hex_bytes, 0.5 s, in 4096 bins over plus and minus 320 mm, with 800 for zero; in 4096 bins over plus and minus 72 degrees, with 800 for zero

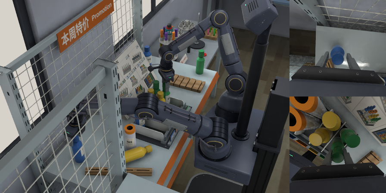R 94 1125 1444, 0 100 0, -33 0 94, 33. L -353 1133 1069, -17 98 9, 42 -1 91, 58. Base. Camera 1278, -1 64 77, 100 2 0

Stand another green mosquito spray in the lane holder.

7FF7FD82380D8018009747FF800803808804800D5B800800800
